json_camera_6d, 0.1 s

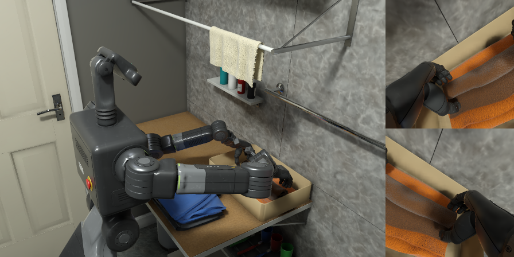R 345 238 1553, 2 81 59, 86 -32 40, 56, tips 15 11 125, 21 82 126, 4 82 125, -12 83 122, -27 85 109. L 241 156 1711, 15 90 41, -86 32 -39, 56, tips 15 -11 124, 21 -82 125, 4 -82 126, -12 -83 122, -28 -85 109. Base. Camera 1806, -1 -89 -46
{"right": {"position": [0.345, 0.238, 1.553], "rotation": [-0.510, -0.497, 0.702, 0.860, -0.317, 0.400], "gripper": 0.056, "thumb": [0.015, 0.011, 0.125], "index": [0.021, 0.082, 0.126], "middle": [0.004, 0.082, 0.125], "ring": [-0.012, 0.083, 0.122], "little": [-0.027, 0.085, 0.109]}, "left": {"position": [0.241, 0.156, 1.711], "rotation": [0.485, 0.293, -0.824, -0.862, 0.319, -0.394], "gripper": 0.056, "thumb": [0.015, -0.011, 0.124], "index": [0.021, -0.082, 0.125], "middle": [0.004, -0.082, 0.126], "ring": [-0.012, -0.083, 0.122], "little": [-0.028, -0.085, 0.109]}, "base": [0.000, 0.000, 0.000]}

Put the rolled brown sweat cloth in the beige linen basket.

{"right": {"position": [0.344, 0.224, 1.545], "rotation": [-0.511, -0.497, 0.702, 0.860, -0.317, 0.401], "gripper": 0.056, "thumb": [0.015, 0.011, 0.125], "index": [0.021, 0.082, 0.126], "middle": [0.004, 0.082, 0.125], "ring": [-0.013, 0.083, 0.122], "little": [-0.027, 0.084, 0.109]}, "left": {"position": [0.240, 0.141, 1.703], "rotation": [0.485, 0.294, -0.824, -0.862, 0.319, -0.394], "gripper": 0.056, "thumb": [0.015, -0.011, 0.125], "index": [0.021, -0.082, 0.125], "middle": [0.004, -0.082, 0.126], "ring": [-0.012, -0.083, 0.121], "little": [-0.027, -0.085, 0.109]}, "base": [0.000, 0.000, 0.000]}
